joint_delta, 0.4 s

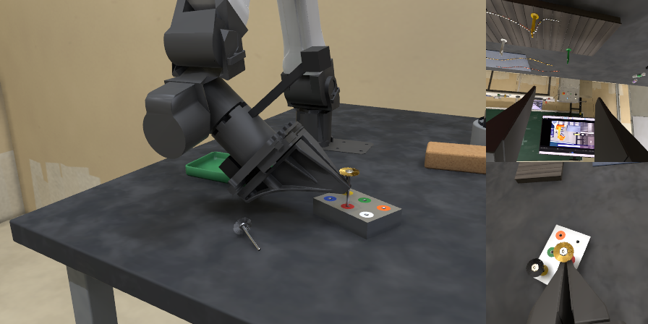R joints -5 20 120 50 43 77, 346 -170 47, -6 73 -68, 100 7 0, 2. L joints 2 -46 144 34 91 -7, 294 302 120, 75 0 -66, 9 99 10, 75. Camera 847 -34 249, -84 -43 -32, -45 89 -3

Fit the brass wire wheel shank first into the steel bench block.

R500522500484496485498
